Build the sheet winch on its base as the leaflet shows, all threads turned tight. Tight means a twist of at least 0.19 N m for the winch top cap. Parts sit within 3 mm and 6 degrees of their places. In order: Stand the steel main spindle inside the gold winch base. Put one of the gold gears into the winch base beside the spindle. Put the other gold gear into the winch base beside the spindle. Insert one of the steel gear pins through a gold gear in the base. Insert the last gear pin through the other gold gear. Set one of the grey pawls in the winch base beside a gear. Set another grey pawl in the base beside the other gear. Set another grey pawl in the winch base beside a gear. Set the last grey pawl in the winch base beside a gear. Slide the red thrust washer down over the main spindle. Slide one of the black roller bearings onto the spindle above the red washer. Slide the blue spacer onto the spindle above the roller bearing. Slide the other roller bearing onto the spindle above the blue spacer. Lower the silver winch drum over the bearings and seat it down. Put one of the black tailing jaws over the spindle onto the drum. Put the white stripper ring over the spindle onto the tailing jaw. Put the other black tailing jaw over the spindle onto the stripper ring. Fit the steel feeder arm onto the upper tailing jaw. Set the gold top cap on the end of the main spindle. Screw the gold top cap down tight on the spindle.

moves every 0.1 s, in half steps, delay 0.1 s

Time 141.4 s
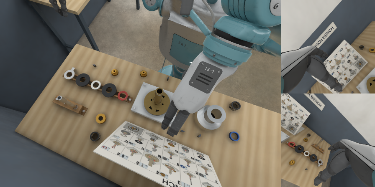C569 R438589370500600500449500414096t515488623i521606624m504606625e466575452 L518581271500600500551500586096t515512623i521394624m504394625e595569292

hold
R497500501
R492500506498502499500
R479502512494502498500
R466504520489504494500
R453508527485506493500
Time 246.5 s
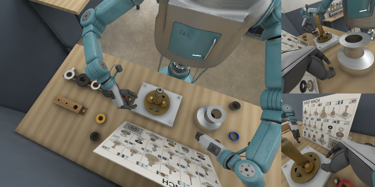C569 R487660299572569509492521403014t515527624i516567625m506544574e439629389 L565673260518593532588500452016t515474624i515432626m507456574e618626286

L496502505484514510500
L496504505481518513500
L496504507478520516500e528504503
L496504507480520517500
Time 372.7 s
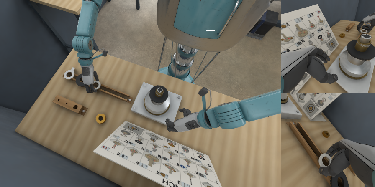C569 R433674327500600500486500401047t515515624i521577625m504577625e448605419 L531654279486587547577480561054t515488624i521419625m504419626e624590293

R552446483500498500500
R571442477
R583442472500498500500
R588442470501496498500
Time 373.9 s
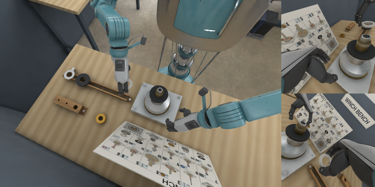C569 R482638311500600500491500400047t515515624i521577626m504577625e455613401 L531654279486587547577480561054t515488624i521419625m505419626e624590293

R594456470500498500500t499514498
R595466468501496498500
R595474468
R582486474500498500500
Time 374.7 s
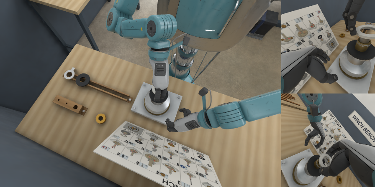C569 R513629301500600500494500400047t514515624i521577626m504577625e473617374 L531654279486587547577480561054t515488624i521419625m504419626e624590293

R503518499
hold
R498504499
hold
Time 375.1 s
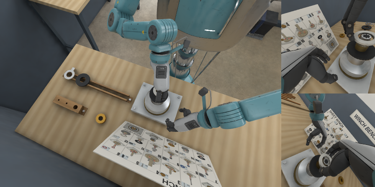C569 R514633301500600500494500400047t514514624i521576626m504577625e474618375 L531654279486587547577480561054t515488624i521419625m505419626e624590293

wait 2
R499502502499498497500
R499506504496498494500
R498510506496500492500
R499512504
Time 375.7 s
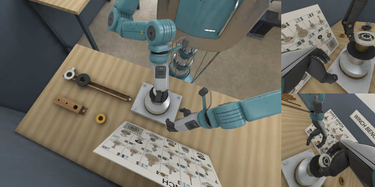C569 R514633301502600499495499400047t515514624i521576626m504577625e473618376 L531654279486587547577480561054t515488624i521419625m505419626e624590293

R500512500
R500512500
R500512500
R500512500
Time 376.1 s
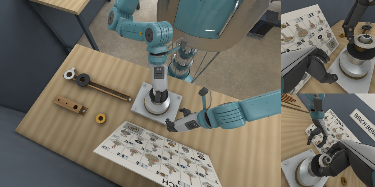C569 R514636301504600498495498400047t515514624i521576626m504577625e473619379 L531654279486587547577480561054t515488624i521419625m504419626e624590293

R500512500
R500512500
R500512500
R500512500
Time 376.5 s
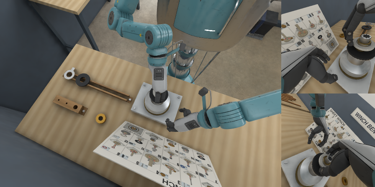C569 R514638301504600498495498400047t515514624i521576626m504577625e473620380 L531654279486587547577480561054t515488624i521419625m505419626e624590293

R500512500
hold
hold
hold
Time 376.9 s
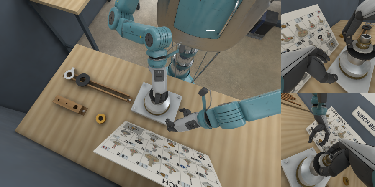C569 R514640301504600498495498400047t515514624i521576626m504577625e473621381 L531654279486587547577480561054t515488624i521419625m504419626e624590293

Rt501508499i500495499m500497499
Rt500501500i500499500m500499500
Rt500499500i500501500m500501500
Rt500499500i500502500m500502500
Rt500498500i500502500m500503500
Rt500498500i500503500m500503500
Rt500493500i500508500m500508500
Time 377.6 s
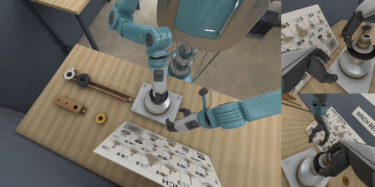C569 R514640301504600498495498400052t515512624i521579626m504579625e473621381 L531654279486587547577480561054t515488624i521419625m504419626e624590293

Rt500488500i500513500m500513500
Rt501484500i500517500m500516500
Rt501487500i500514500m500514500
hold
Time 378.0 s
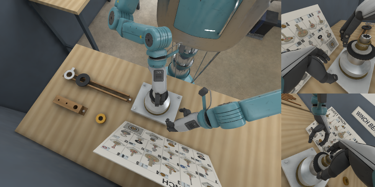C569 R514640301504600498495498400082t515498624i521595626m504594625e473621381 L531654279486587547577480561054t515488624i521419625m505419626e624590293

hold
hold
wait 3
R500492500
R500478500
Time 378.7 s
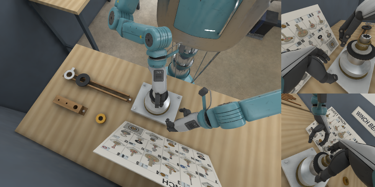C569 R514640301504600498495498400092t515493624i521600626m504600625e473621381 L531654279486587547577480561054t515488624i521419625m504419626e624590293

R494462500
R483446501
R471444505
R460458508
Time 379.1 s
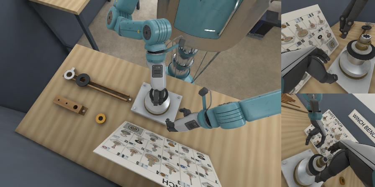C569 R512631302504600498495498400092t515493624i521600626m504600625e472619378 L531654279486587547577480561054t515488624i521419625m504419626e624590293

R449484515
R436508523500502500500
R423528530
R413536535501502503500
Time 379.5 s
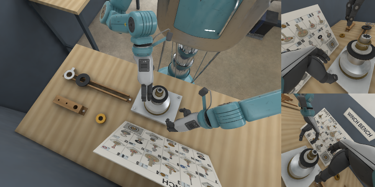C569 R500629305504600498494498400092t515493624i521600626m504600625e465616382 L531654279486587547577480561054t515488624i521419625m505419626e624590293

R408540537501502503500
R406540537
R406540537500504500500
R404540536
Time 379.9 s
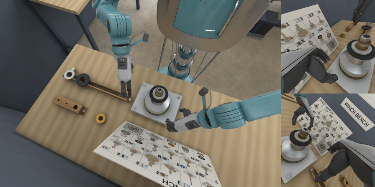C569 R481637313503600498493498400092t515493624i521600626m504600625e456614400 L531654279486587547577480561054t515488624i521419625m504419626e624590293

R404540536501504503500
R406540537
R406540537501502503500
R406540537
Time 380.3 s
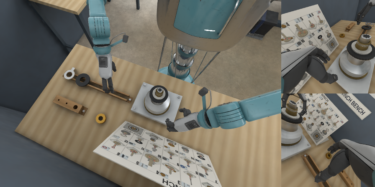C569 R463645320502600499491499400092t515493624i521600626m504600625e449607415 L531654279486587547577480561054t515488624i521419625m504419626e624590293

R406540537500504500500
R406540537499504502500
R406538537501502503500
R406538537501502503500
